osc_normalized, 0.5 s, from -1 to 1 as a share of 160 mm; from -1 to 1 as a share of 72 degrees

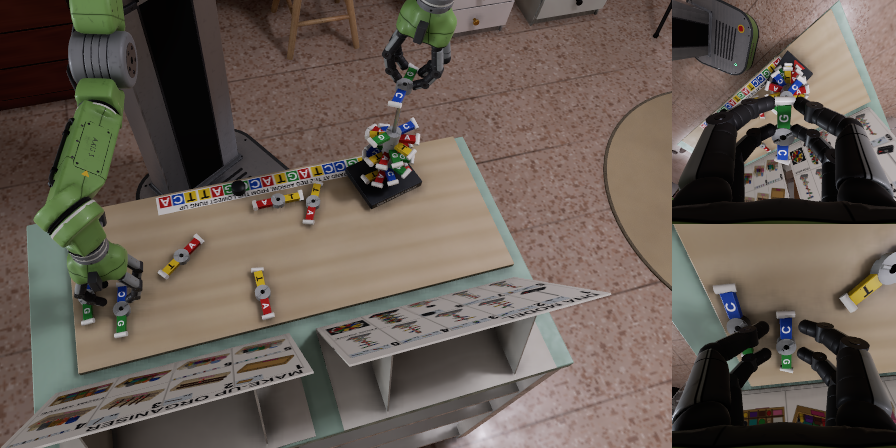R 365 -482 53, 4 -3 -100, 61 79 0, 32, tips 18 -24 146, 18 24 146, -18 24 147, -18 -24 147. L 525 110 309, -2 -8 -100, 94 35 -5, 18, tips 18 17 146, 18 -17 146, -18 -17 146, -18 16 146. Base. Camera 907 -552 1063, -30 40 -87, 73 69 6

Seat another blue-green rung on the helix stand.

[0.000, 0.000, 0.000, 0.000, 0.000, 0.000, 0.49, 0.000, 0.000, 0.000, 0.000, 0.000, 0.000, 0.000, 0.000, 0.000, 0.000, 0.000, 0.000, -0.002, -0.003, -0.031, 0.000, 0.000, 0.000, 0.95, -0.002, -0.007, -0.006, 0.000, 0.000, 0.000, 0.000, 0.000, 0.000, 0.006, 0.006, 0.006, 0.000, 0.000, 0.000]
